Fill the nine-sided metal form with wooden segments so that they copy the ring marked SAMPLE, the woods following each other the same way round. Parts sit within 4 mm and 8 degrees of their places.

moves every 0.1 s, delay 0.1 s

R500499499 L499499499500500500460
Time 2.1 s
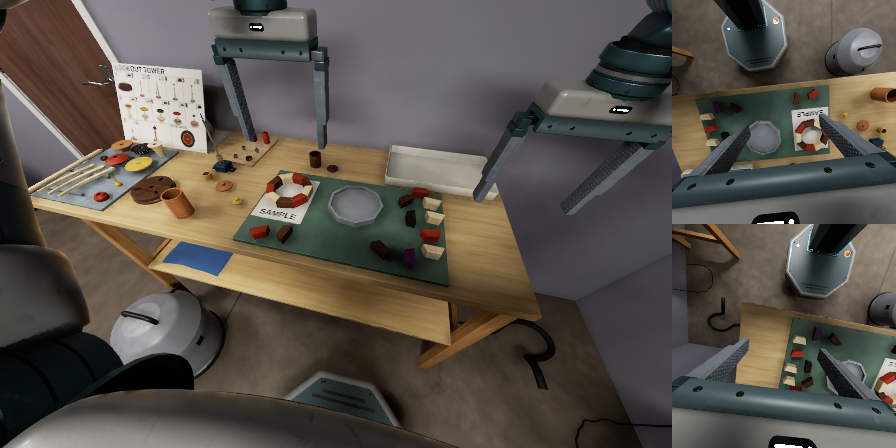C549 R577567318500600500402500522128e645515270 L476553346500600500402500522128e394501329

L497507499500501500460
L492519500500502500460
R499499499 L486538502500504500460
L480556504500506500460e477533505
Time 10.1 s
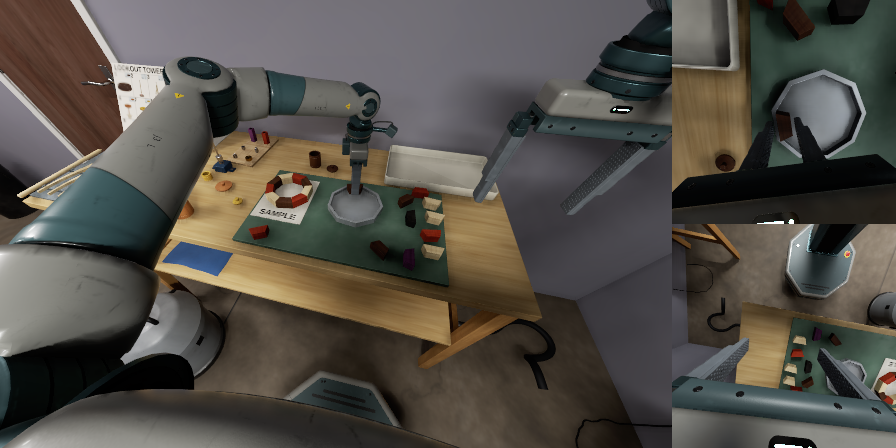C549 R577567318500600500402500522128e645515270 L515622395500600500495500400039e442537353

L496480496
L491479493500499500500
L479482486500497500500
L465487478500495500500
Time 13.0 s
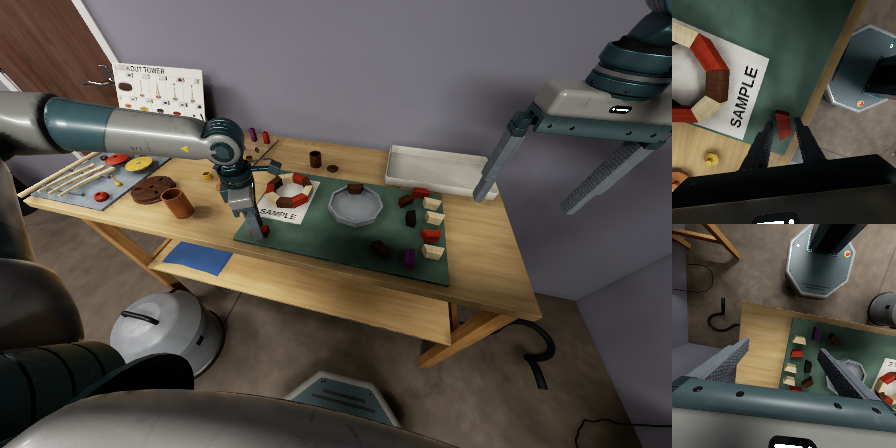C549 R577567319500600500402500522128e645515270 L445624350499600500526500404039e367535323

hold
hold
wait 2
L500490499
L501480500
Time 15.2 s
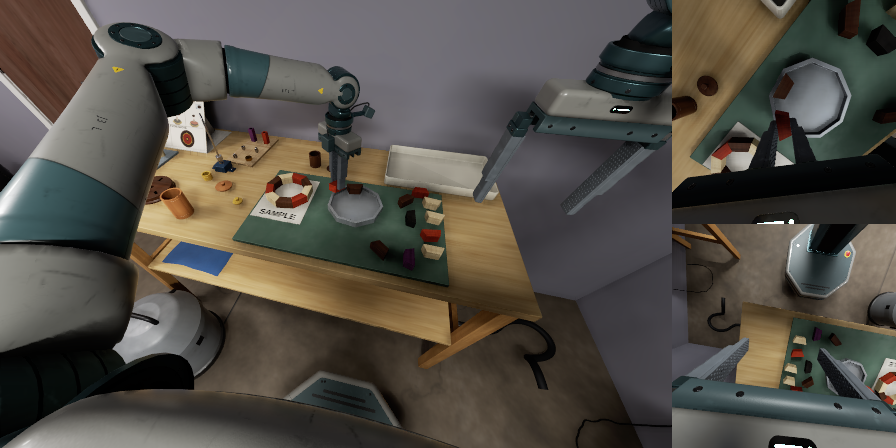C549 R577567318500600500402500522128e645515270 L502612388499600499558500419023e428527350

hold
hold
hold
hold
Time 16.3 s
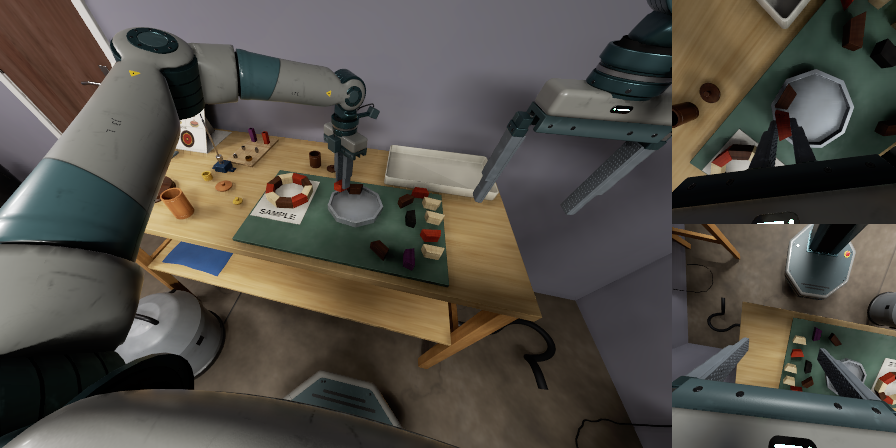C549 R577567318500600500402500522128e645515270 L504614390499600501560501420023e431528351

hold
L500506499499499499500
L500513499
L500519500
L500519501
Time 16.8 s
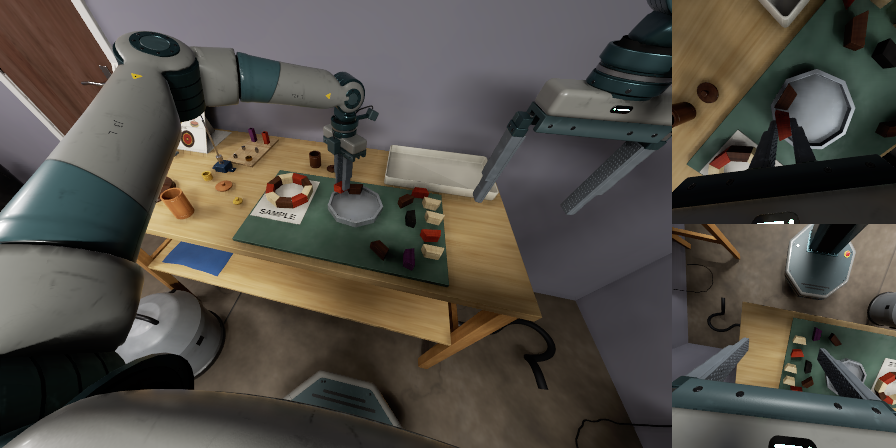C549 R577567318500600500402500522128e645515270 L504616390500600500560500420023e431530351

L500516503500500499500
L499511503
L499507502
hold
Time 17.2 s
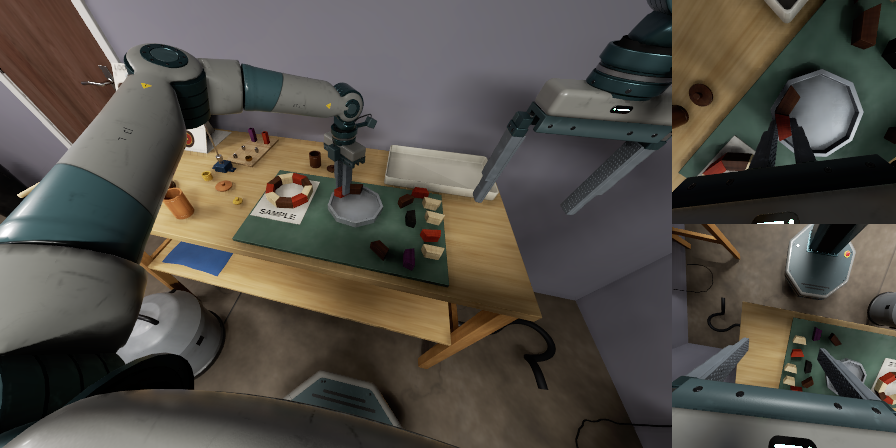C549 R577567318500600500402500522128e645515270 L505621391500600499561499420023e431533352

hold
hold
hold
R495507503500507500460 L499500500500500500516
R491515507500516500460 L499498500
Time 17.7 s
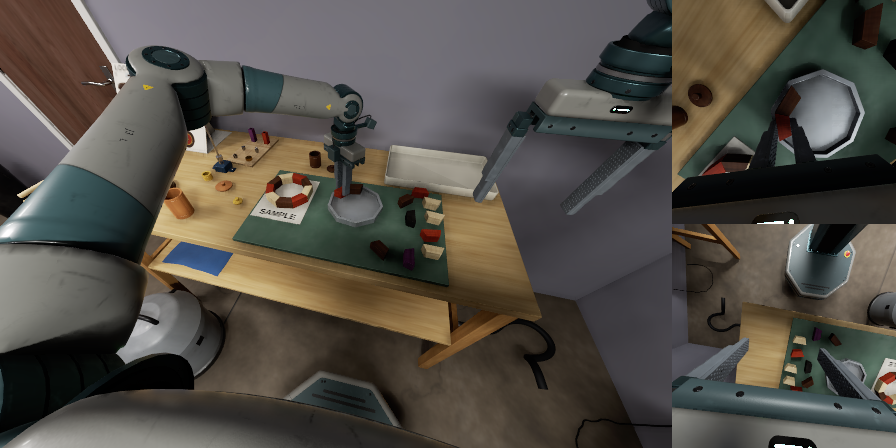C549 R577567318500600500402500522125e645515270 L505622391500600499561499420025e431534352

R485528512500528500460 L499490499
R481538516500538500460e488505522 L499480499
R479547518500546500460e486507526 L494473498
R478552518500551500487e485509527 L486469497
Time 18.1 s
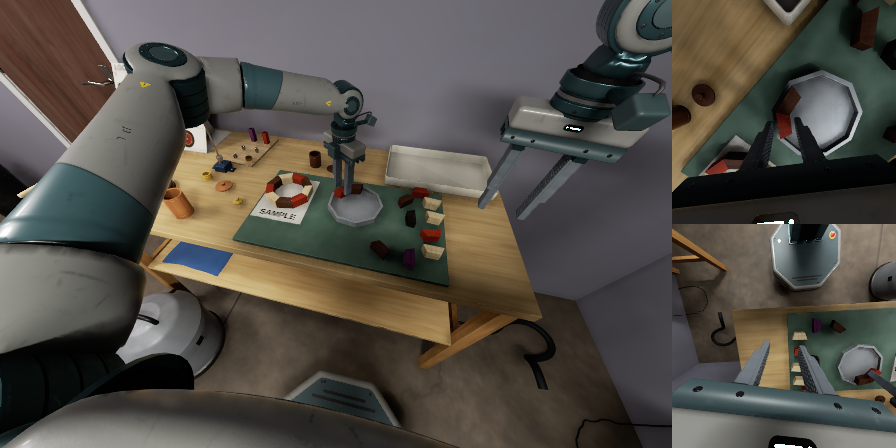C549 R573576322500600500413500550043e643516274 L505619391500600499561499420039e431533352

R479556517500553500500e485513528 L471465496
R480558516500554500500e486516528 L457460496
R483559514501554500500e486519527 L442458495
R485559512501554500500e488521525 L433458494
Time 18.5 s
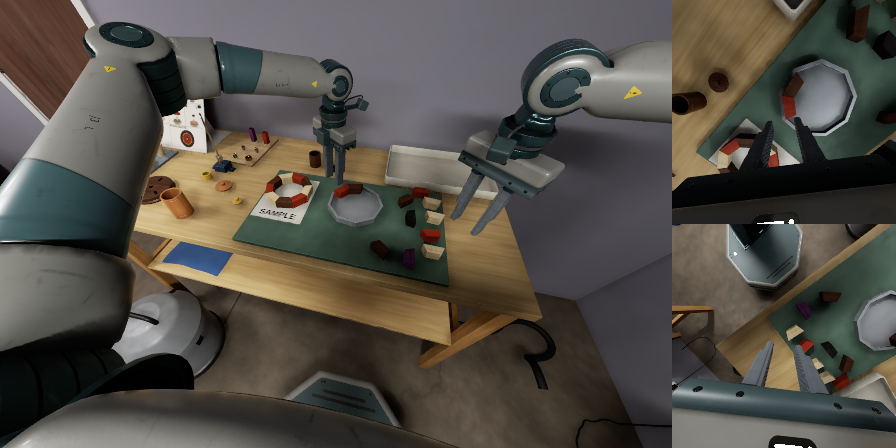C549 R567594328500600499454501589039e639519282 L496608391500600500561499420039e424527350

R488558509501551500500e488522523 L427463494
R490553507501546500500 L425468493
R493543505501537500500 L424474493
R496532503501528500500 L424478493e444497473
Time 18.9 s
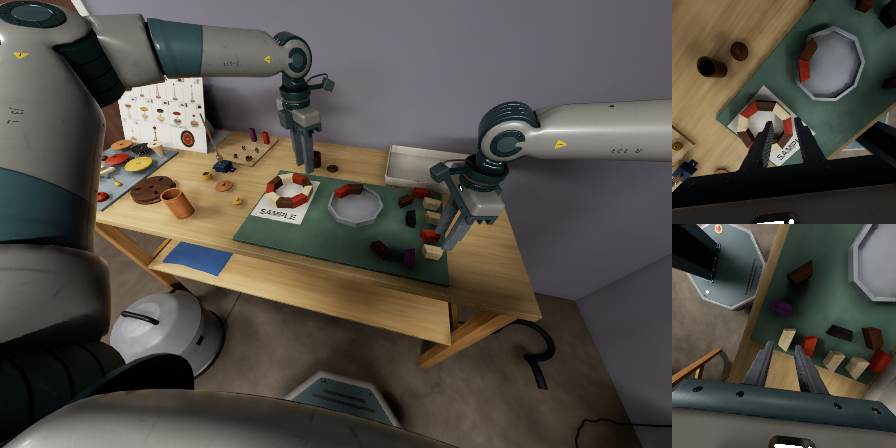C549 R563612332500600499506501600039e635525289 L474597389501600500561499420039e405521343

R498518501501517500500 L424482493e447499472
L426485493e450502471
L430489493e455505472
R500500499500501500500 L436493494e461508475
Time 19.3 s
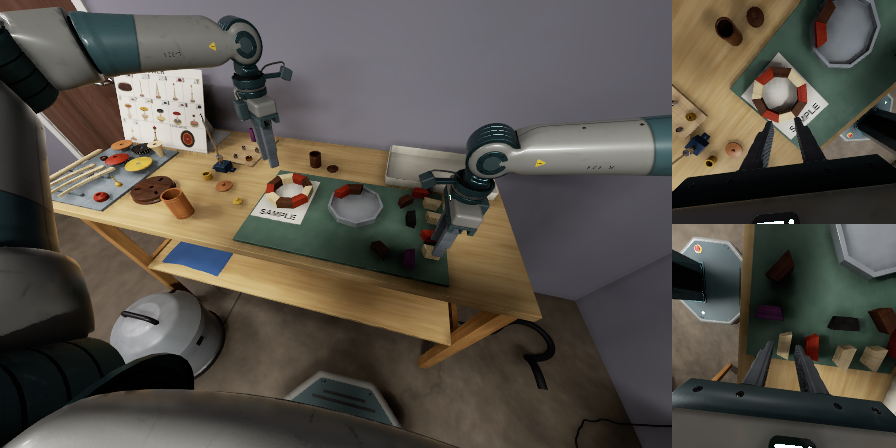C549 R563618332500600500525500597039e634529292 L453592388501600500561499420039e387520334

L448495495e470507480
L462497496e479505485
L477498497
hold
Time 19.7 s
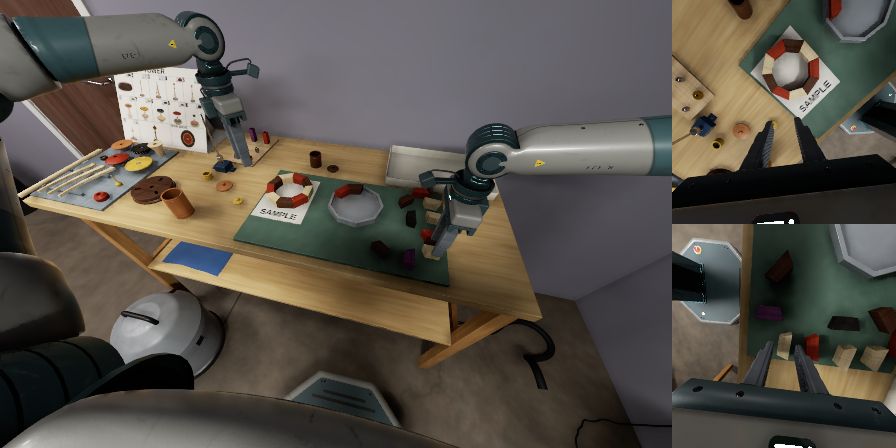C549 R563618332500600500526500596039e635529292 L434590387501600499560499420039e375522326

hold
hold
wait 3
R501499498 L502499498
hold
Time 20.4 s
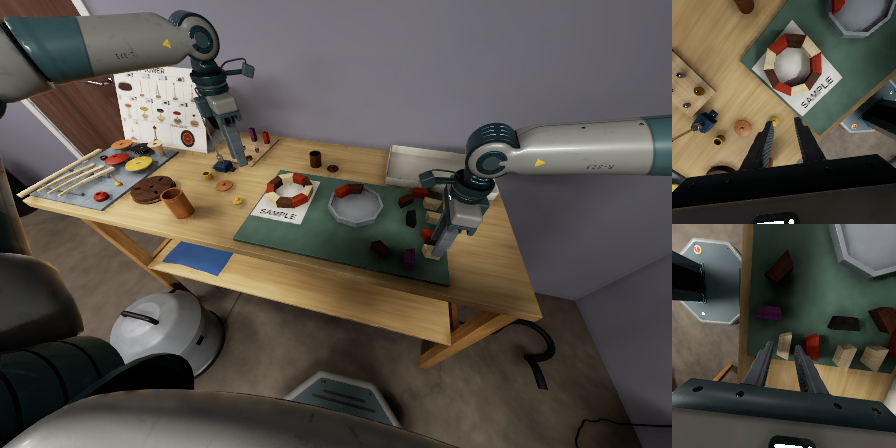C549 R563618332500600500526500597039e634529292 L432590387500600499561499420039e374522325

hold
hold
hold
R500507499
R500514499
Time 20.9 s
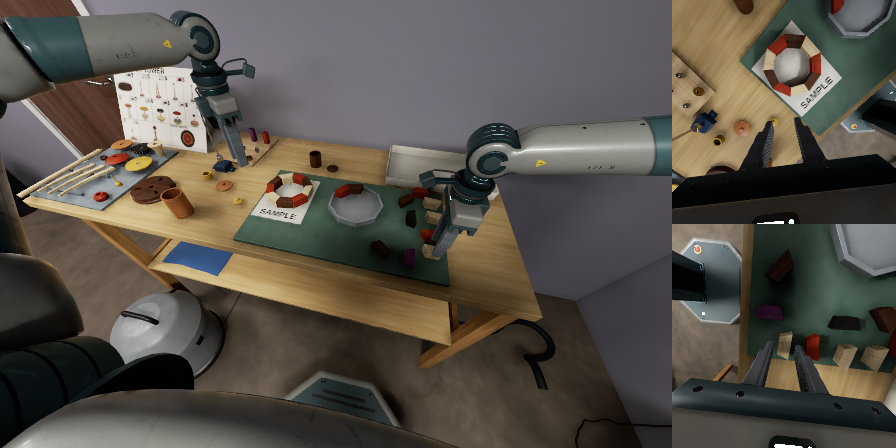C549 R563618332500600500526500597039e635529292 L433590386500600499561499420039e374522325

R500517499
R500514499
R500508499
R500504499501500500461
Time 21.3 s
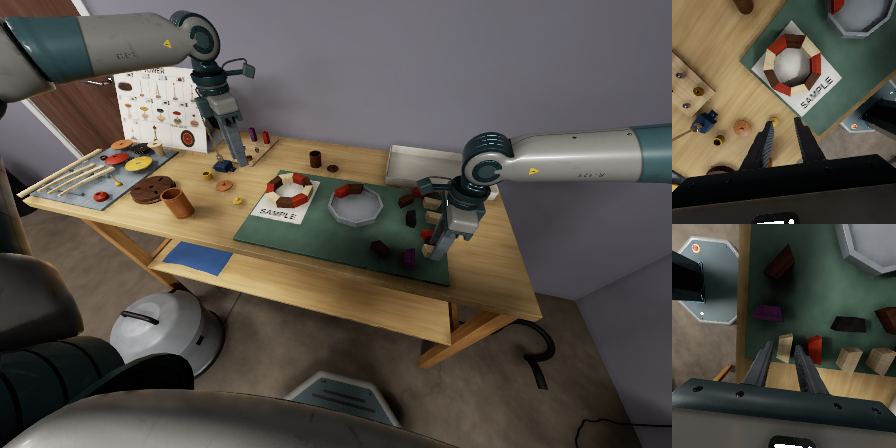C549 R563623332500600499526501596039e634532293 L433590386500600499561499420039e374522325

hold
hold
hold
hold
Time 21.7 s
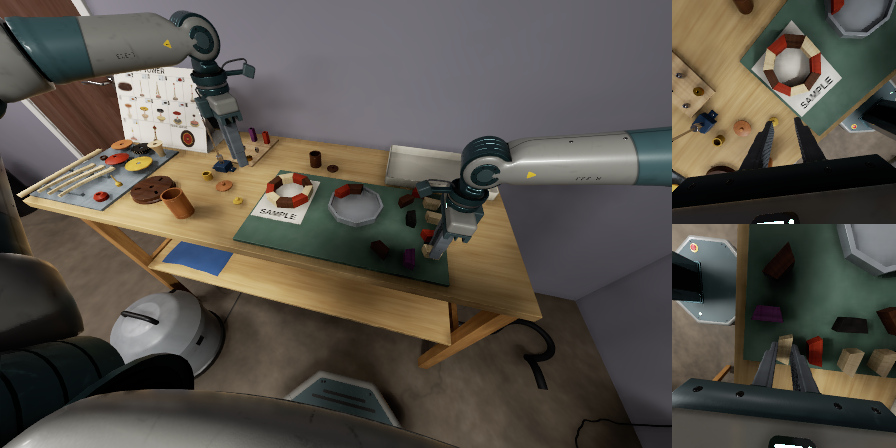C549 R563623332500600500526500596023e634532293 L433590386500600499561499420039e374522325

hold
R501490498
R500481499500501500500 L501498499
R498471501500505500500
R494467504500510500500
R487471508500521500500e487480507
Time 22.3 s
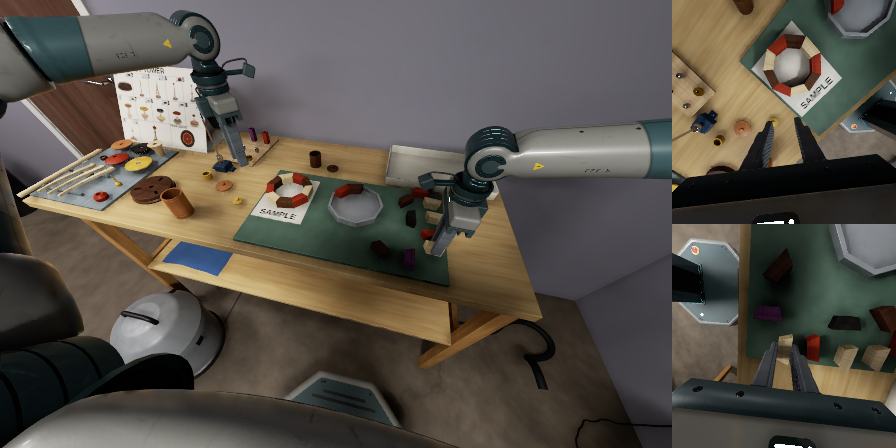C549 R562618332500600500529500596023e635530292 L433590387500600499561499420039e374522325

R481477513500532500500e481481513
R474486518500543500500e472484521
R470492521500551500500e469488524
R468497523501555500500e466491526
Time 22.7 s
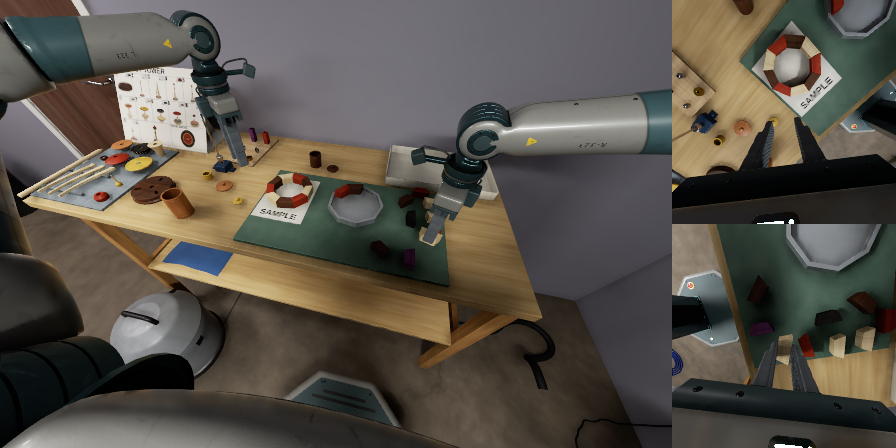C549 R557611337500600500559500580023e630524295 L433590387500600499561499420039e374522325

R467498524501557500500e465492525
R466499524501558500500e464492524
R466499524501558501500e462492523
R466499524501558500500
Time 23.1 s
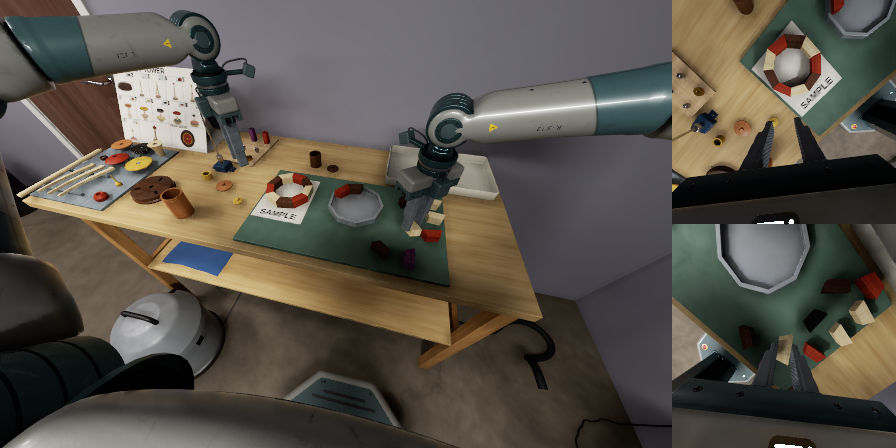C549 R546611345500600500595500531023e619521303 L433590386500600499561499420039e374522325

R467499524501558500500
R467499524501558500500
R467499524501558500500
R466499523501558500500
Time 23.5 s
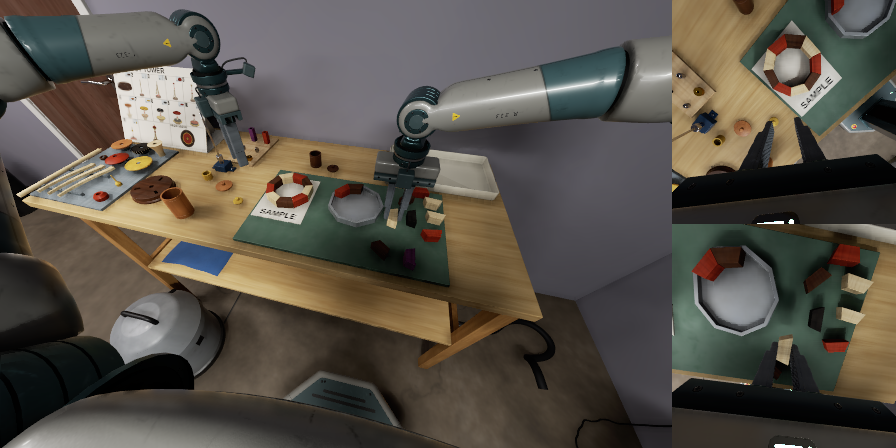C549 R536611353500600500595499469023e607518310 L433590386500600499561499420039e374522325

R466499523501558500500
R468501522501555500500e458495515
R472503520501550500500e461497513
R478506516501540500500e467500511
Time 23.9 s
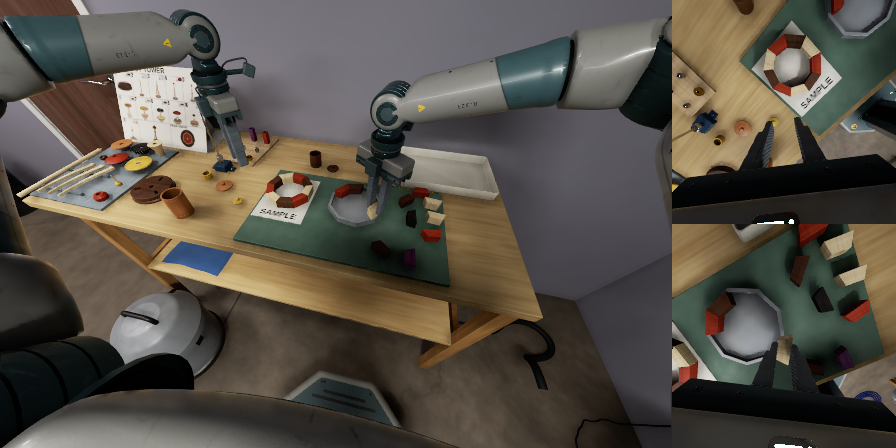C549 R525611360501600500560499420023e594516315 L433590386500600499561499420039e374522325

R483507512501530501500e476503508
R490506507501518501500
hold
hold
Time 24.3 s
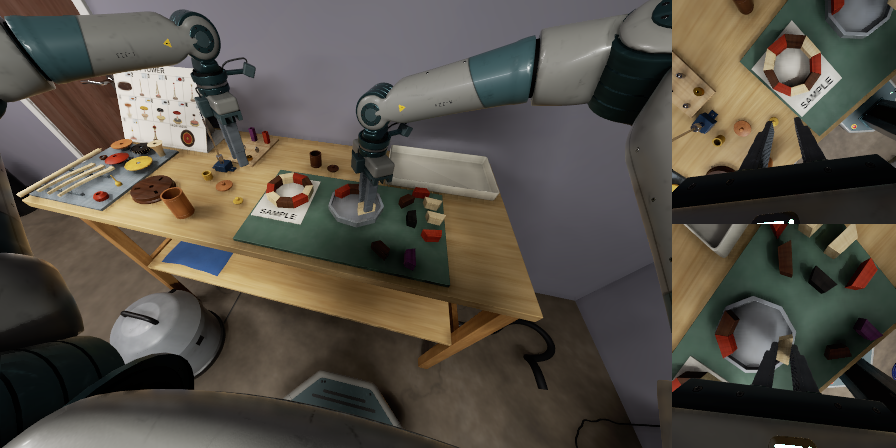C549 R520613364500600500531500405023e585516318 L433590386500600499561499420039e374522325

R500499499500501500500
hold
hold
R501507498
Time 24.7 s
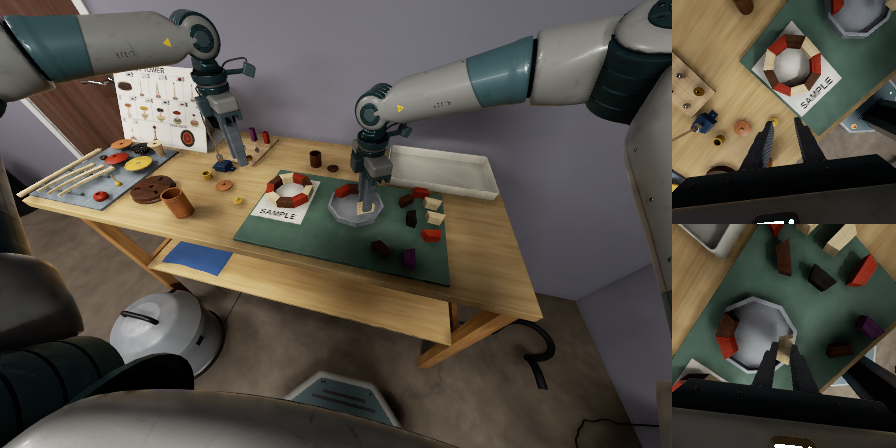C549 R520613365500600500529500404023e585516318 L433590386500600499561499420039e374522325

R501514498
R501519497
R501519497
R501515497
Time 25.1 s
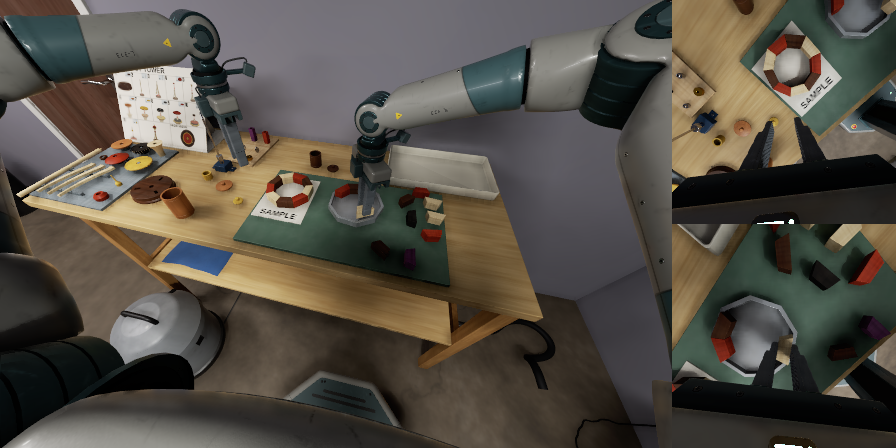C549 R520618364500600500529500404023e584517319 L433590386500600499561499420039e374522325

R501511496
R501506496
hold
hold
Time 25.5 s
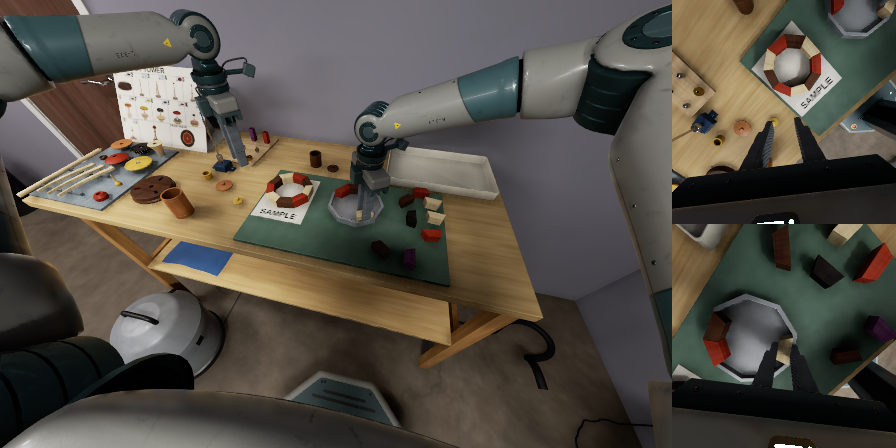C549 R520621364500600500529500404023e584520319 L433590386500600499561499420039e374522325

hold
R501500498499500500516
hold
hold
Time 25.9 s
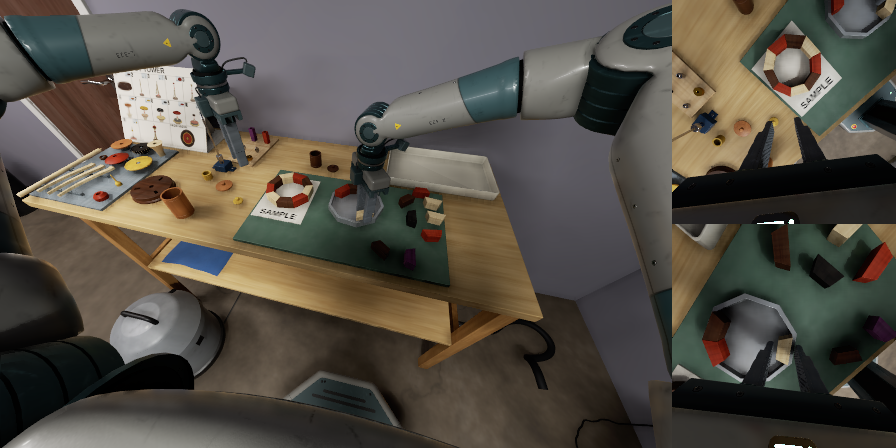C549 R520621363500600500529500404039e585520319 L433590386500600499561499420039e374522325

R501499499
R501494499
R501486499
R503480501501499500500
